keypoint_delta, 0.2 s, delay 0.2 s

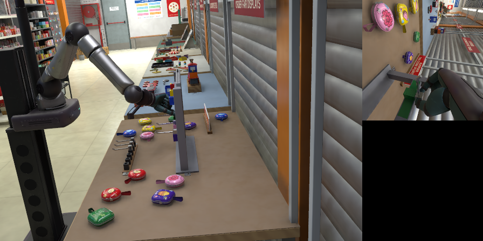R -74 462 1591, 80 59 3, -1 -3 100, 4, tips 16 33 124, 16 60 126, 6 45 63, -10 43 56, -22 41 51. Base. Camera 617, -3 30 95, 100 9 0

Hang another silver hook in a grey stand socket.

R500501500500500489500499511t500492500i499508500m500500503r500498502l501498502 B500500500
